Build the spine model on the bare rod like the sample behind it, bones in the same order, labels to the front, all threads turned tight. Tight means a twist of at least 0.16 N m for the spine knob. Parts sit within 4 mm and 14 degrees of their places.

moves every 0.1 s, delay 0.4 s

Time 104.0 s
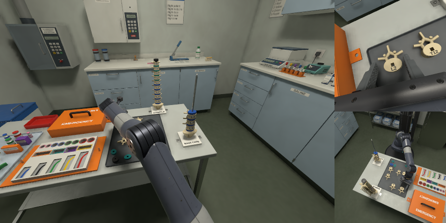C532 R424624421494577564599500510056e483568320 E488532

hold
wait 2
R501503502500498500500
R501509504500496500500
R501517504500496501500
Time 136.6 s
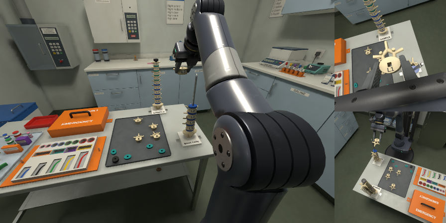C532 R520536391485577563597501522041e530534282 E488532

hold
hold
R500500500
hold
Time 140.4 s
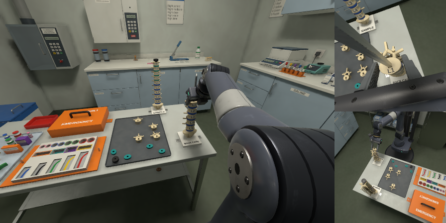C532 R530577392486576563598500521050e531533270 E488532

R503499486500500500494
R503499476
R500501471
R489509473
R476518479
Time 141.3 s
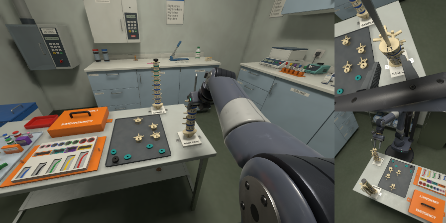C532 R529579380486576563598500521044e529533259 E488532

R469537488
R471540489499500500500
R474542490
R475543490500500500500
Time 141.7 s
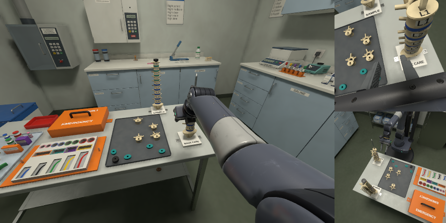C532 R514591373486576563598500521044e531533253 E488532

R478541491
R481537493500501500500
R486528495
R492517496
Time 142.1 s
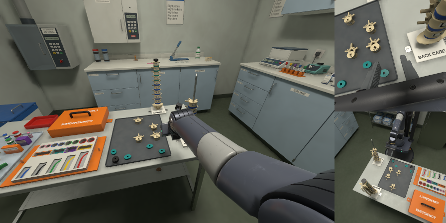C532 R501609368486577563598500521044e533533256 E488532

R497507498
hold
R500500500
hold
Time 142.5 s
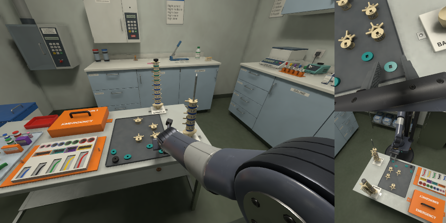C532 R493624365487577563598500521044e531533264 E488532

hold
R500503501
R500507502
R500512503
R500514504
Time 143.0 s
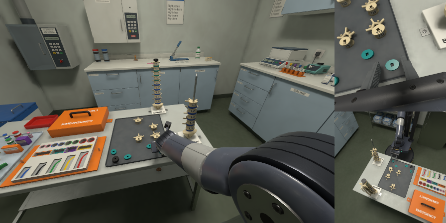C532 R492626364487577563598500521044e530533265 E488532

R500512503
R500507501
hold
R500501500
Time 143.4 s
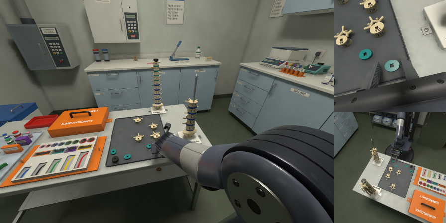C532 R491630365487577563598500521044e529533268 E488532

hold
R501500500500500500484
hold
hold
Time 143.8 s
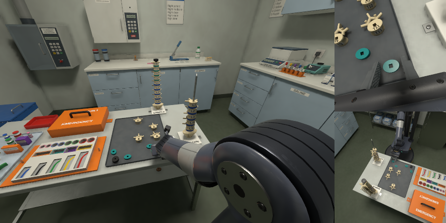C532 R491633366487577563598500521044e527533271 E488532

R500499500
hold
hold
R500496500500500500490
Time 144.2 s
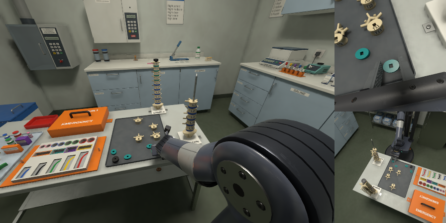C532 R491633366487577563598500521034e527533271 E488532

R500488501
R500475503
R502461505
R504451508
R507446509
R510445510500499500500
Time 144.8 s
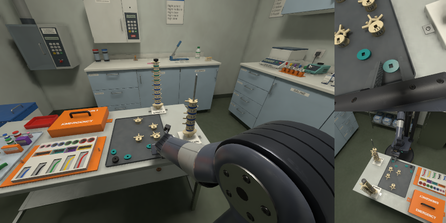C532 R491629366487577563598500521034e529533268 E488532

R514446511
R516446512
R517446512
R516447512
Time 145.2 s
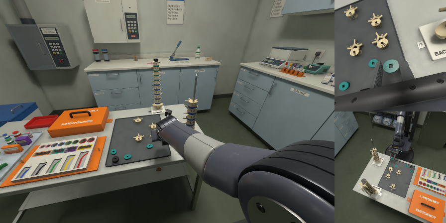C532 R493611370487577563598500521034e532533261 E488532

R516447512
R517447512
R517446511
R517447511
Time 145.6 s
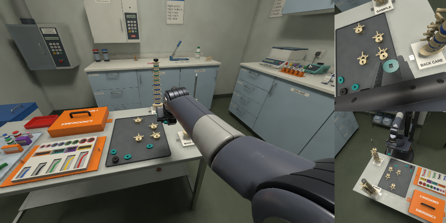C532 R499588375486577563598500521034e533533258 E488532

R516447512
R518449513
R523451514
R531461516
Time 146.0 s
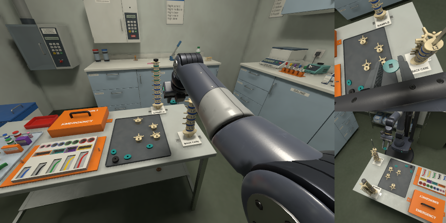C532 R506564380487577563598500521034e531533261 E488532

R539475518501499500500
R537490516
R528498511
R516501505500501500500
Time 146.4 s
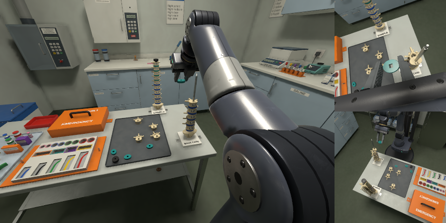C532 R514542385487577563598500521034e529533272 E488532

R507501502
hold
hold
hold
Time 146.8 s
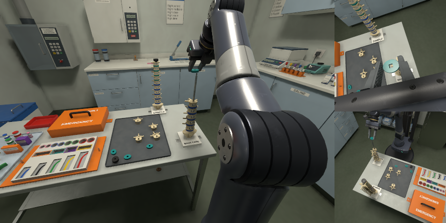C532 R530536392486576563598500522034e532534283 E488532

hold
R500500499
R499502499
R499505499
R500506499
R500505499
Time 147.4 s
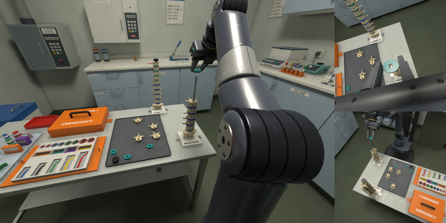C532 R531536392487577563598500521034e532534283 E488532

R500505500
R500505500
R501504500
R501501499
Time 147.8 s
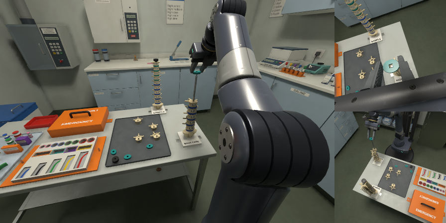C532 R530538392487577563598500521034e532534281 E488532

hold
hold
R500505500
R500512500
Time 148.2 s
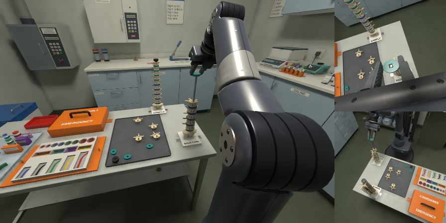C532 R530540392487577563598500521034e531534280 E488532

R500524500
R500534500
R500542500
R500546500
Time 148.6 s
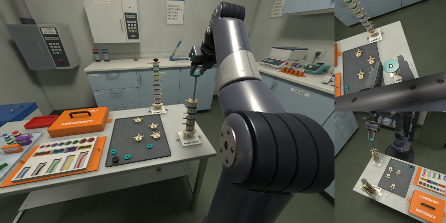C532 R530541392487577563598500521034e531534280 E488532

R500543500
R500537500
R500524500
R501513500500500500510
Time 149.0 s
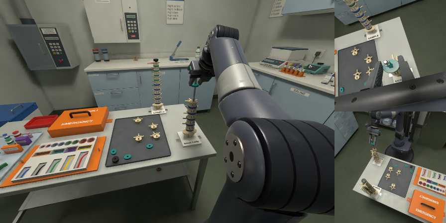C532 R530555392487576563598500521034e531533274 E488532

R501505499500500500509
hold
R500500500
hold
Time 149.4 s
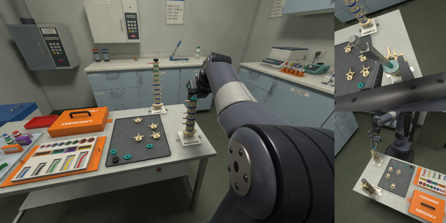C532 R530570392487576563598500521034e531533271 E488532

hold
hold
hold
hold
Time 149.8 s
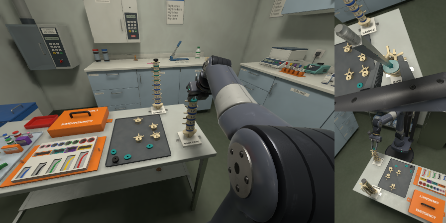C532 R530572392487576563598500521034e531533271 E488532

hold
R502499493
R503499486500500500509
R502499476
R499502471
R487509476
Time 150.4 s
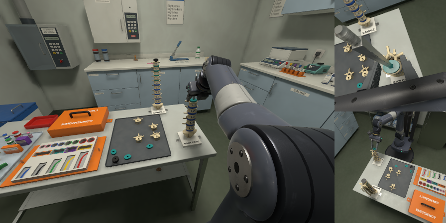C532 R530572392487577563598500521043e530533270 E488532

R474518484
R464525490
R459527494
R457528499500501500500
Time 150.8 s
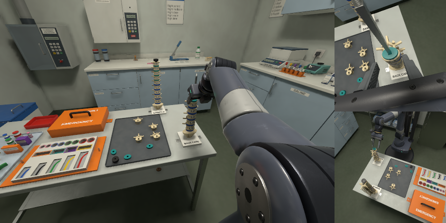C532 R531572383487576563598500521052e530533262 E488532

R458528505
R458527512
R459526518
R461525525500501501500
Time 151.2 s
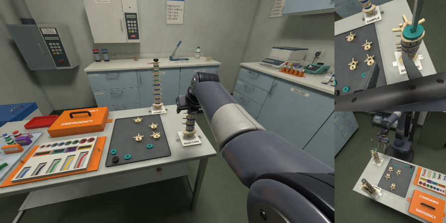C532 R514583378487576563598499521052e531533257 E488532

R464522529
R465521531
R466521532500500500500
R466521533500501500500
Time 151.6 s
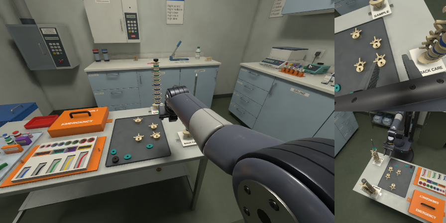C532 R498593382488576563598499520052e530533266 E488532

R465521533
R466520532
R466520532
R466521532
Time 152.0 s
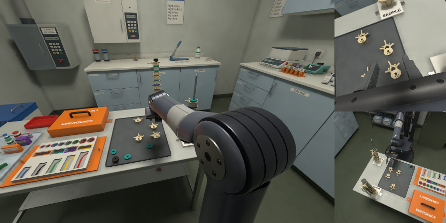C532 R482603395488577563598500519052e522535284 E488532

R466521532501501500500
R468518530
R471517527
R480512519
